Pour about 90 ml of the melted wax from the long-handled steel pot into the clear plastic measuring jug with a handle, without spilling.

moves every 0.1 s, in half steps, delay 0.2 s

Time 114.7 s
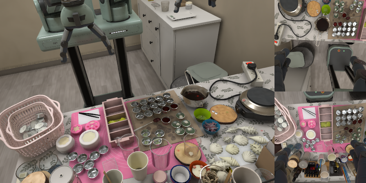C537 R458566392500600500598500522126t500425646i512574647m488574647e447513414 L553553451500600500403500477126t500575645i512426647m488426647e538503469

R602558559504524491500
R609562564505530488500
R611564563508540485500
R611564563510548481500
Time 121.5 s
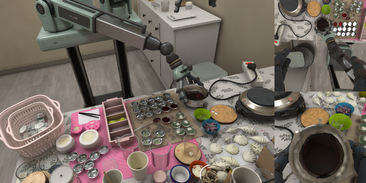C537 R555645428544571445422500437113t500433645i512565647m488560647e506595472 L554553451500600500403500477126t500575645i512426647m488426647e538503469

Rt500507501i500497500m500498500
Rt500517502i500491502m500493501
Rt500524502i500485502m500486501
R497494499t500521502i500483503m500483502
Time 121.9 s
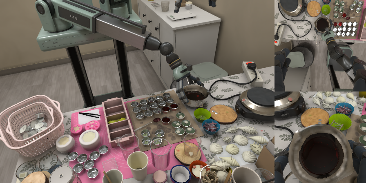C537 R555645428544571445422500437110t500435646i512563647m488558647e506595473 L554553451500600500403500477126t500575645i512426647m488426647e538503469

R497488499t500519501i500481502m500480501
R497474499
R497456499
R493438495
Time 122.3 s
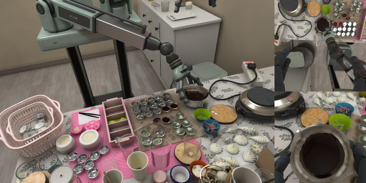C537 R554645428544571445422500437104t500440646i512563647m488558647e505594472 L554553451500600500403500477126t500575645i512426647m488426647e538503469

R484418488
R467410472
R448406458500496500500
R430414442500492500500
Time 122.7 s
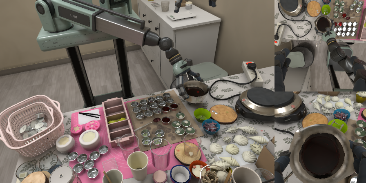C537 R553636427544571445422500437103t500440645i512562647m488558647e503585471 L554553451500600500403500477126t500575645i512426647m488426647e538503469

R417424429500486500500
R408438422500484500500
R401448417499482503500
R400458415498482505500
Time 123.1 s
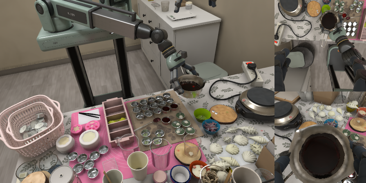C537 R543623419547571447425500434103t500440645i512562647m488558647e491574462 L554553451500600500403500477126t500575645i512426647m488426647e538503469

R399464413498482508500
R398472412497482511500
R398474412496482514500
R398478412495482516500
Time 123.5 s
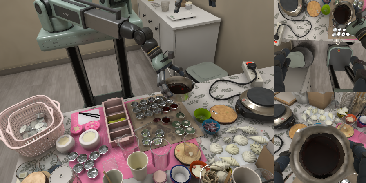C537 R527617405549572452432498427103t500440645i512562647m488558647e476569449 L554553451500600500403500477126t500575645i512426647m488426647e538503469

R396482413494482519500
R396486413493484522500
R398488412493484522500
R398490412493486522500
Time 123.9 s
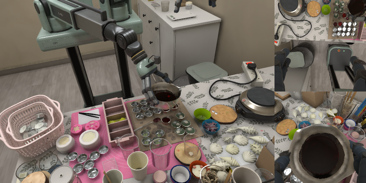C537 R512614392548575455440490421103t500440645i512562647m488558647e464565437 L553553451500600500403500477126t500575645i512426647m488426647e538503469

R398494412493486522500
R396498413492488520500
R396500413492488520500
R396502413492488518500
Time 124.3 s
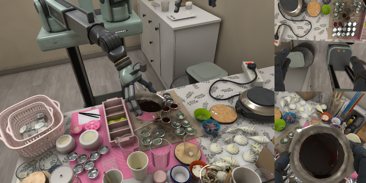C537 R496613378542579456448481417103t500440645i512562647m488558647e454563424 L553553451500600500403500477126t500575645i512426647m488426647e538503469

R396504413492490518500
R400508415492490515500
R408512422493492513500
R418512432496494509500
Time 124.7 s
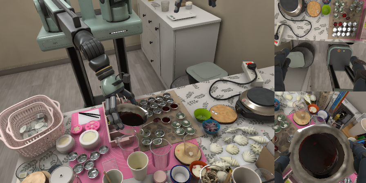C537 R479614364537581455456472414103t500440645i512562647m488558647e444563412 L553553451500600500403500477126t500575645i512426647m488426647e538503469

R431512444497496506500
R448510458
R463508470499500503500
R476504481
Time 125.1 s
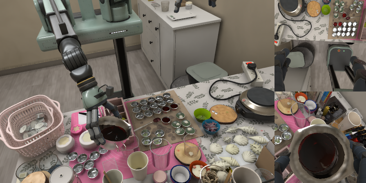C537 R467616354535582454461468414103t500440645i512562647m488558647e435565404 L553553451500600500403500477126t500575645i512426647m488426647e538503469

hold
R494498497
hold
hold
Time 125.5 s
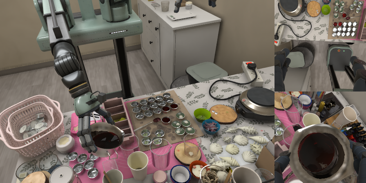C537 R463617350534582454461468414103t500440645i512562647m488558647e433565402 L553553451500600500403500477126t500575645i512426647m488426647e538503469

hold
hold
hold
hold
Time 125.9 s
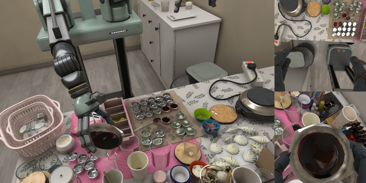C537 R463617350534582454461468414103t500440645i512562647m488558647e433565402 L553553451500600500403500477126t500575645i512426647m488426647e538503469

hold
hold
R500500500497498504500
R501502502493498508500
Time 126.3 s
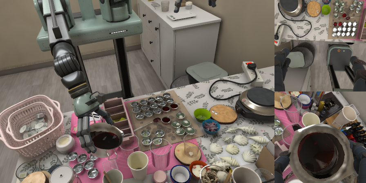C537 R463617350534582454461468414103t500440645i512562647m488558647e433565402 L553553451500600500403500477126t500575645i512426647m488426647e538503469

R504506503488498516500
R506506503485498522500
R509506504484496525500
R507504505484498525500
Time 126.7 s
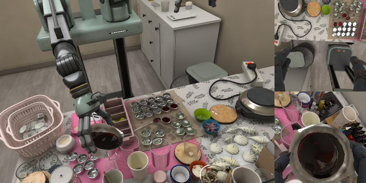C537 R463618350530582451463463415103t500440645i512562647m488558647e436566404 L553553451500600500403500477126t500575645i512426647m488426647e538503469

R506502503486498521500
R505500504491500516500
R502498504494500510500
R502496504497500506500
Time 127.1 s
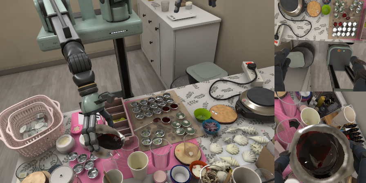C537 R464619351520581445470452418103t500440645i512562647m488558647e441568407 L553553451500600500403500477126t500575645i512426647m488426647e538503469

R501496502497500506500
hold
R501496502498500505500
R501496502498500505500
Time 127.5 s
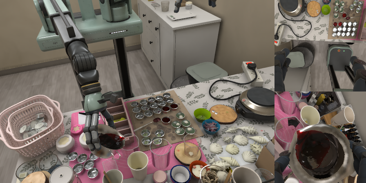C537 R464619351517580443472448419103t500440645i512562647m488558647e443568408 L553553451500600500403500477126t500575645i512426647m488426647e538503469

R501496502497500506500
R501496502497500506500
R501496502497500506500
R501496502497500506500
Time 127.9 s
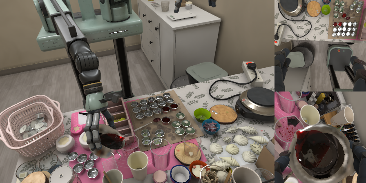C537 R465619351514580442474447420103t500440645i512562647m488558647e445568409 L553553451500600500403500477126t500575645i512426647m488426647e538503469

R501498502497500506500
R501498502497500506500
R504498503497500506500
R502496504497500506500
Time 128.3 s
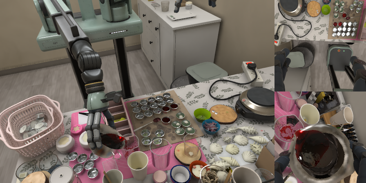C537 R465619351511580441476444421103t500440645i512562647m488558647e446568410 L553553451500600500403500477126t500575645i512426647m488426647e538503469

R502496504497500506500
R501496502497500506500
R501496502497500506500
R503496501496500509500
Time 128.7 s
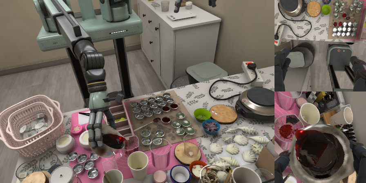C537 R465619351509579439478442422103t500440645i512562647m488558647e448568411 L553553451500600500403500477126t500575645i512426647m488426647e538503469

R504494503496500509500
R504494503496500509500
R504494503496500509500
R502496504496500509500
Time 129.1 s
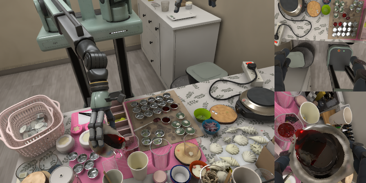C537 R466619351505578438480439423103t500440645i512562647m488558647e451569411 L553553451500600500403500477126t500575645i512426647m488426647e538503469

R502496504496500509500
R502496504496500509500
R504496503494500510500
R504496503494500510500
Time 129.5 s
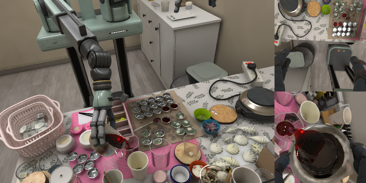C537 R466619352501577436484437424103t500440645i512562647m488557647e453569413 L553553451500600500403500477126t500575645i512426647m488426647e538503469

R506494503494500510500
R505494504494500510500
R505492504495500512500
R505494504493500513500
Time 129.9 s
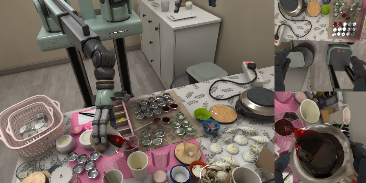C537 R467618352497575434487434426103t500440645i512562647m488557647e456570414 L553553451500600500403500477126t500575645i512426647m488426647e538503469

R506492503494500514500
R506494503493500513500
R505494502494500510500
hold
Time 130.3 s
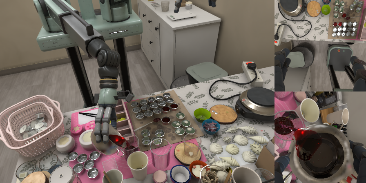C537 R468618353492572431492431428103t500440645i512562647m488557647e459571416 L553553451500600500403500477126t500575645i512426647m488426647e538503469

hold
hold
hold
hold
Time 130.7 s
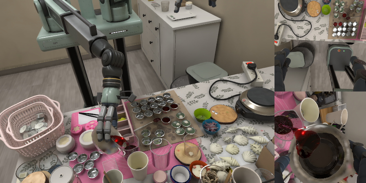C537 R468617353490570430494429430103t500440645i512562647m488557647e461571416 L553553451500600500403500477126t500575645i512426647m488426647e538503469

R496498500503500496500
R495500498505500493500
R489502497508500485500
R486504496512500476500
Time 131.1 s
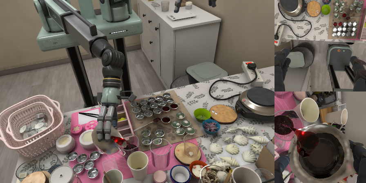C537 R468617353490571430494429429103t500440645i512562647m488557647e460571416 L553553451500600500403500477126t500575645i512426647m488426647e538503469

R483504493515500469500
R483504493519500463500
R482504492521500459500i500483502
R482504492521500455500
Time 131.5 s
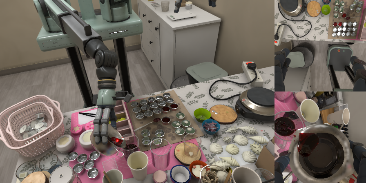C537 R467618352499576435485436425103t500440645i512562647m488557647e453569412 L553553451500600500403500477126t500575645i512426647m488426647e538503469

R482500492521500455500
R483496493520500457500
R487490493519500460500
R491488496517500464500
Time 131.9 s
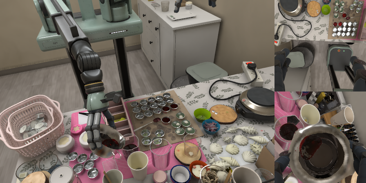C537 R464620351518581444471450418103t500440645i512562647m488557647e441568407 L553553451500600500403500477126t500575645i512426647m488426647e538503469

R492490498513500473500
R495492498509500479500
hold
hold
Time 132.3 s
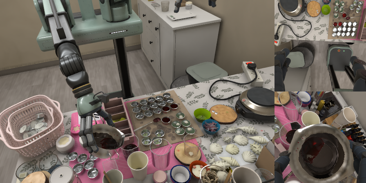C537 R463618350533581451463463415103t500440645i512562647m488557647e433567403 L553553451500600500403500477126t500575645i512426647m488426647e538503469

hold
hold
hold
hold
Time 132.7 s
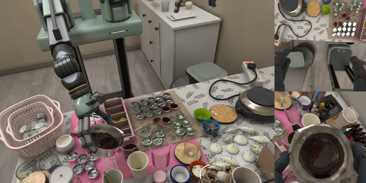C537 R463618350536580452462466414103t500440645i512562647m488557647e432567403 L553553451500600500403500477126t500575645i512426647m488426647e538503469

hold
hold
R506494506
R511492512
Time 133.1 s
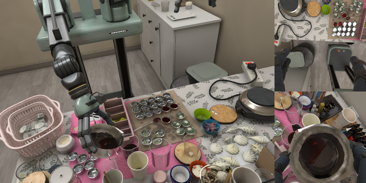C537 R463618350536580452462466414103t500440645i512562647m488557647e432567403 L553553451500600500403500477126t500575645i512426647m488426647e538503469

R527488524
R540484537501500497500
R561482554503502494500
R577480568504504491500
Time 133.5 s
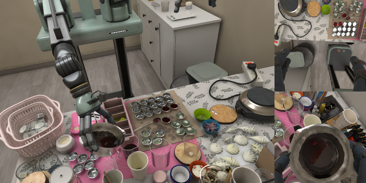C537 R465617352536580452462466414103t500440645i512562647m488557647e435566405 L553553451500600500403500477126t500575645i512426647m488426647e538503469

R591482581505508488500
R599484588506510486500
R604488592508510482500
R605490594508512480500
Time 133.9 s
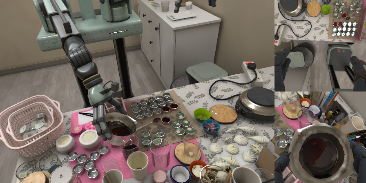C537 R478615362539579453458470415103t500440645i512562647m488557647e444564415 L553553451500600500403500477126t500575645i512426647m488426647e538503469

R606494595509512479500
R606498595509514479500
R606500595508514477500
R606502595508516477500
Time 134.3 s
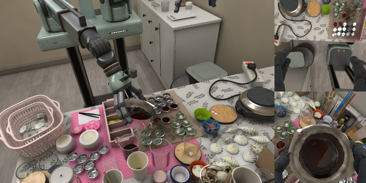C537 R495614377543577453450478416103t500440645i512562647m488557647e455565428 L553553451500600500403500477126t500575645i512426647m488426647e538503469

R606506595507516478500
R606508595507516478500
R606512595505516479500
R606516595505518479500
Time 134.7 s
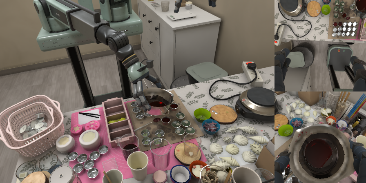C537 R512614391548574452440488421103t500440645i512562647m488557647e467567441 L553553451500600500403500477126t500575645i512426647m488426647e538503469

R606522595502518483500
R605526594502520487500
R605532594502520490500
R603540590502520495500
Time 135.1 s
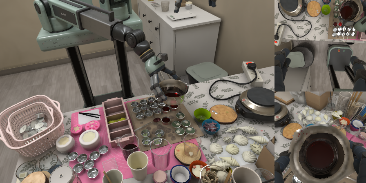C537 R529617406551570449432496427103t500440645i512562647m488558647e480572455 L553553451500600500403500477126t500575645i512426647m488426647e538503469

R599552588501518497500
R594564582500516500500
R577582568500512500500
R560590552
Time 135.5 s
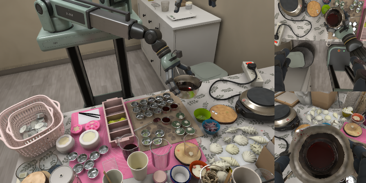C537 R545624420547569444425498434103t500440645i512562647m488558647e497579468 L554553451500600500403500477126t500575645i512426647m488426647e538503469

R537592535
R520582521
R507562510
R502544504
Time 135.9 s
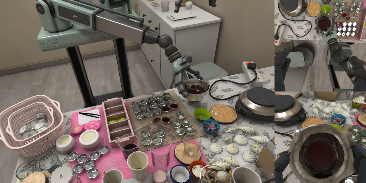C537 R554638428544569442422498437103t500440645i512562647m488558647e505591474 L554553451500600500403500477126t500575645i512426647m488426647e538503469

hold
R498510501
hold
hold
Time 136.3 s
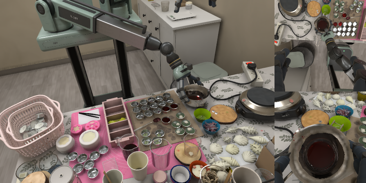C537 R555646429544569442422498437103t500440645i512562647m488558647e506596474 L554553451500600500403500477126t500575645i512426647m488426647e538503469

R497500499t500514502i500488502m500485501
Rt500505501i500496501m500495501
Rt500499500i500501500m500501500
Rt500497500i500503500m500503500
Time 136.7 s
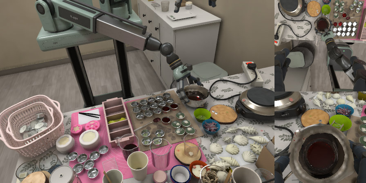C537 R555646429544569442422498437104t500440645i512562647m488558647e506596474 L554553452500600500403500477126t500575645i512426647m488426647e538503469

Rt500496500i500504500m500505500
Rt500487500i500508501m500512501
Ri500508500m500511500
Rt500493500m500509500
